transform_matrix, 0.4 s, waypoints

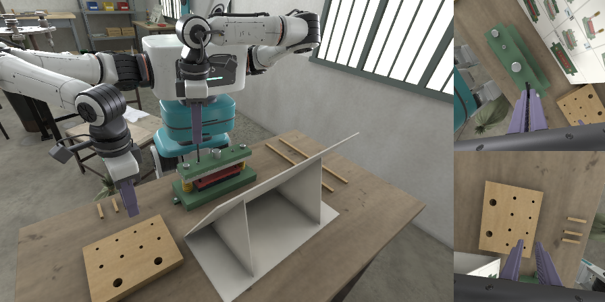R 410 -309 108, 0 -1 -100, -99 -17 0, 25. L 330 -109 205, 0 0 -100, 96 -29 0, 4. Base. Camera 836 -284 539, -72 38 -58, 44 90 4
right matrix: 0.171 -0.985 0.000 0.410 -0.985 -0.171 -0.006 -0.309 0.006 0.001 -1.000 0.108; gripper: 0.025
left matrix: 0.286 0.958 0.002 0.330 0.958 -0.286 -0.004 -0.109 -0.003 0.003 -1.000 0.205; gripper: 0.004
base: 0.000 0.000 0.000

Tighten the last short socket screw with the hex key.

right matrix: 0.171 -0.985 -0.005 0.410 -0.985 -0.171 -0.007 -0.308 0.006 0.006 -1.000 0.108
left matrix: 0.489 0.872 0.004 0.329 0.872 -0.489 -0.004 -0.111 -0.001 0.005 -1.000 0.205; gripper: 0.000
